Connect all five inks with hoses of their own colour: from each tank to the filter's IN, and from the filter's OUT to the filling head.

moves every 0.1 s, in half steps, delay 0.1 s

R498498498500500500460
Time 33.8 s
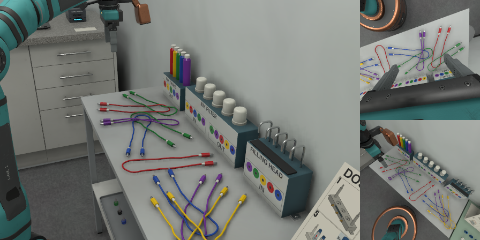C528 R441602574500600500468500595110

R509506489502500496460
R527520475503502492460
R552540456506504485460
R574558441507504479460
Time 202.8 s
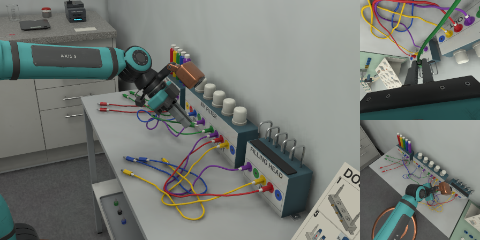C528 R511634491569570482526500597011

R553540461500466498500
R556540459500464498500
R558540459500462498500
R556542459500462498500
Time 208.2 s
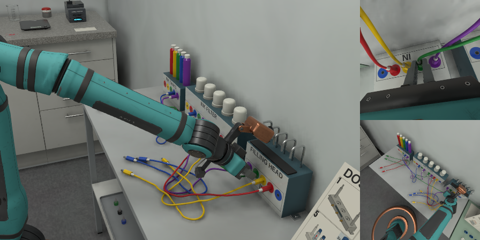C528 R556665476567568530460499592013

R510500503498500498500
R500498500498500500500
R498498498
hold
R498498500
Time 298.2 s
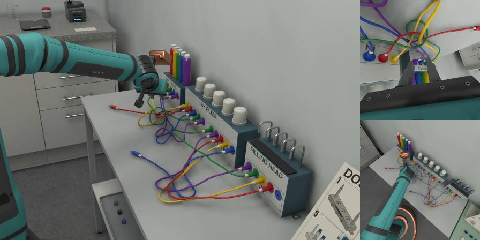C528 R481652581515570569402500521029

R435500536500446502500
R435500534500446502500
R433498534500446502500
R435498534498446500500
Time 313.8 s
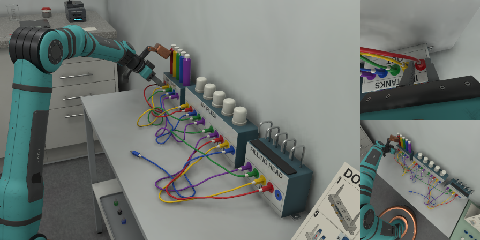C528 R482664644566569529460500592026

R504422410
R521444388500500500496
R536470376
R540488376
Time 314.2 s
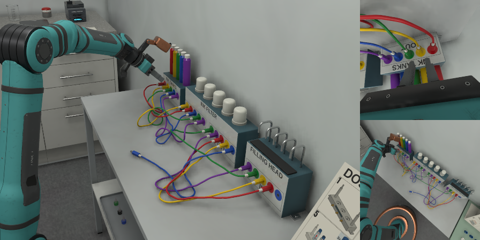C528 R483654631566569529460500592022

R539498384
R533502401
R526502423
R517502446
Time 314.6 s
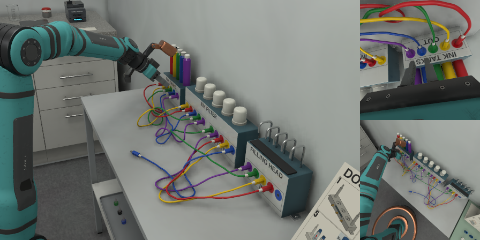C528 R489653614566569529460500592022

hold
R504500484
hold
hold
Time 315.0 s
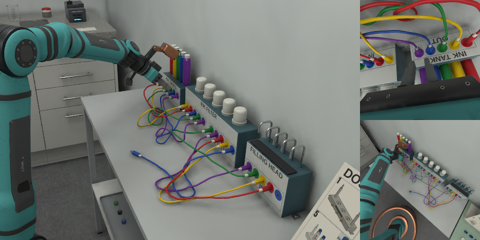C528 R491654609566569529460500592022

hold
R512520502
R521542507
R527554510
R525548509
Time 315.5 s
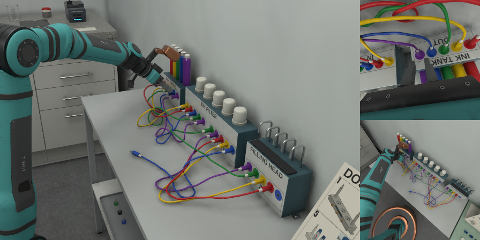C528 R493658610566569529460500592022

R518534504
R514524502
R508518501
R506512501
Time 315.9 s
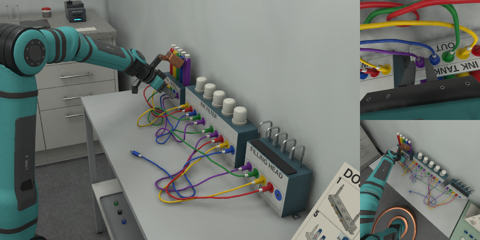C528 R496664611566569529460500592022

hold
hold
hold
R498496498500500498478
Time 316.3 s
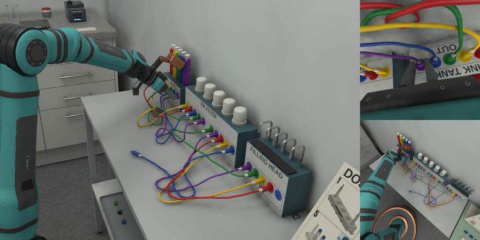C528 R497665611566569529460500592022

hold
hold
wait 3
R504498501506500501500
R510498503510500499500
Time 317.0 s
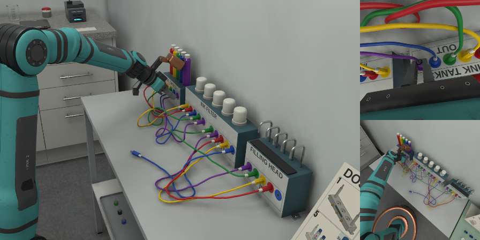C528 R497665611567569529460500592013

R517500506516500500500
R523500509518500498500
R523500509518500500500
R521500509516500500500
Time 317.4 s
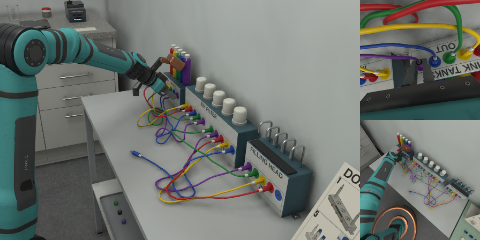C528 R497665612566568533460495592013

R521500509508500497500
R521500509501500492500
R521500509495500491500
R523500509491500489500
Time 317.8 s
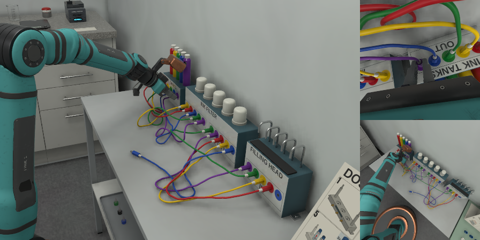C528 R497665612565567535460490591013

R523502509489500489500
R523502509489500489500
hold
R523502509
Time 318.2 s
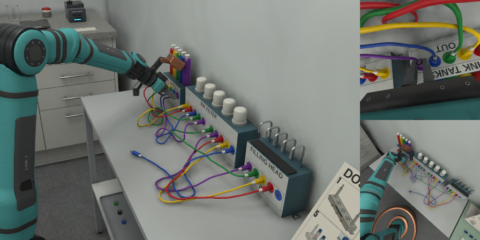C528 R497665612567567531460497592013

hold
R523502509501500494500
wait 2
R510500503500500498500
R500498498499500504500
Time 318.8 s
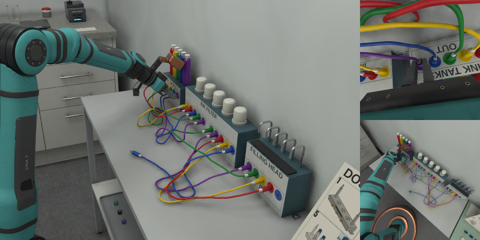C528 R497665612568567530460500592013

R496498498
hold
hold
hold
hold
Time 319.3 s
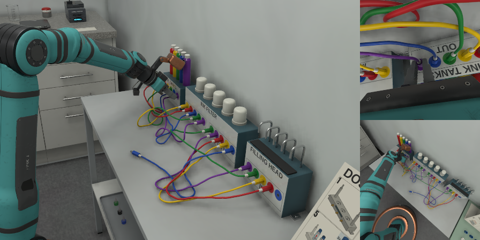C528 R497665612567568530460499592013

R499498496498500502513
hold
R498496498
R498496498500500500500
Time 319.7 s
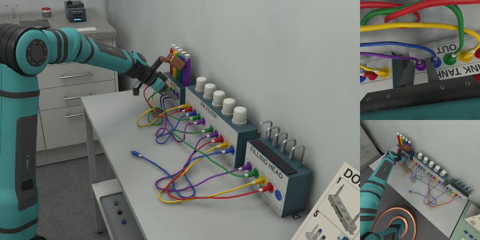C528 R497665611566569529460500592026

R490476503
R471444508
R452422530
R438424559
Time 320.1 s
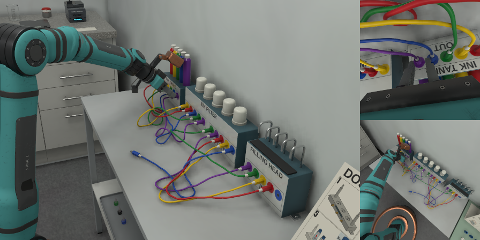C528 R495661612566569529460500592026

R434444588500500500496
R431470610
R433486612
R440496603
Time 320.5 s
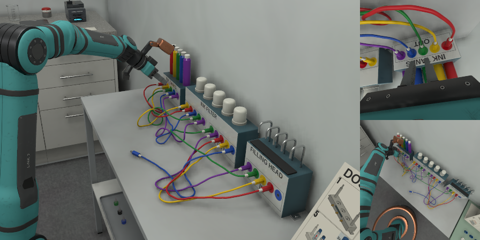C528 R485653626566569529460500592022

R449500586
R461502568
R472500547
hold
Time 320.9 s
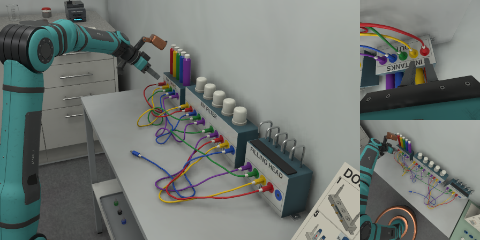C528 R477654639566569529460500592022

R493498511
R498498502
hold
hold
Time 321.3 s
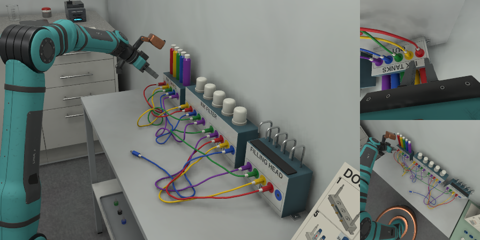C528 R476654642566569529460500592022

hold
R512520502
R523544507
R527554510
R525548509
